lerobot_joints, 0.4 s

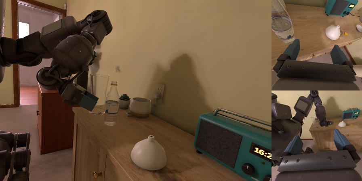R joints 69 41 12 134 -62 71 -6, 481 -117 405, -17 98 -7, 98 17 0, 94. L joints -16 133 17 141 42 -95 -22, 530 444 138, 44 78 -44, 89 -43 12, 94. Torso joints 116. Camera 1037 247 297, -77 61 -17, 60 79 12
{"right_j1.pos": 69.4, "right_j2.pos": 40.8, "right_j3.pos": 12.4, "right_j4.pos": 134.4, "right_j5.pos": -62.0, "right_j6.pos": 71.3, "right_j7.pos": -6.5, "right_grip.pos": 100, "left_j1.pos": -16.5, "left_j2.pos": 132.7, "left_j3.pos": 16.6, "left_j4.pos": 140.8, "left_j5.pos": 41.8, "left_j6.pos": -95.3, "left_j7.pos": -21.7, "left_grip.pos": 100, "t1.pos": 115.6}

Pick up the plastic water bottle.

{"right_j1.pos": 69.8, "right_j2.pos": 40.9, "right_j3.pos": 12.5, "right_j4.pos": 134.5, "right_j5.pos": -61.9, "right_j6.pos": 71.2, "right_j7.pos": -6.2, "right_grip.pos": 100, "left_j1.pos": -24.1, "left_j2.pos": 136.0, "left_j3.pos": 16.7, "left_j4.pos": 136.9, "left_j5.pos": 62.3, "left_j6.pos": -107.3, "left_j7.pos": -8.8, "left_grip.pos": 100, "t1.pos": 114.2}
